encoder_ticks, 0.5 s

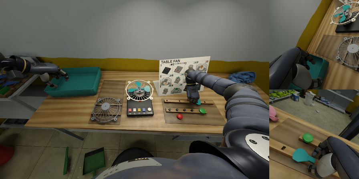R joints 62 56 -84 55 83 -108 -160, 406 -552 42, -11 -27 -96, -96 27 4, 12, tips 15 28 124, 16 66 125, 6 43 74, -10 40 66, -22 39 60. L joints 81 70 -68 105 95 -67 -15, 531 298 304, 6 6 -100, -68 74 0, 26, tips 15 -19 124, 15 -76 125, 6 -44 74, -10 -40 66, -21 -39 60. Torso joints 741. Camera 125 -16 647, 62 -13 -77, -21 -98 0
2748,2682,1088,2670,2993,819,226,12,15,28,124,16,66,125,6,43,74,-10,40,66,-22,39,60,2965,2845,1275,3246,3124,1291,1881,26,15,-19,124,15,-76,125,6,-44,74,-10,-40,66,-21,-39,60,741

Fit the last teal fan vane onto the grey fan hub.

2748,2682,1088,2670,2993,819,226,3,15,33,124,16,57,126,6,43,74,-10,40,66,-21,40,59,2965,2845,1275,3246,3124,1291,1881,26,15,-19,124,15,-76,125,6,-44,74,-10,-41,66,-21,-39,60,741
